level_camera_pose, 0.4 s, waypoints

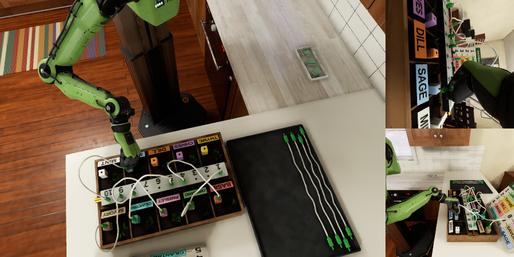R -270 885 275, -42 74 -52, 76 -3 -65, 1, tips 15 37 124, 16 60 125, 7 45 63, -10 43 56. Base. Camera 1934, -2 90 43, 100 2 0
R432721319458574448576497435001t500500500i500500500m500500500r500500500 B500500500

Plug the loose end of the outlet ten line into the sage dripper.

R433722321460576448576496435000t504509497i502490497
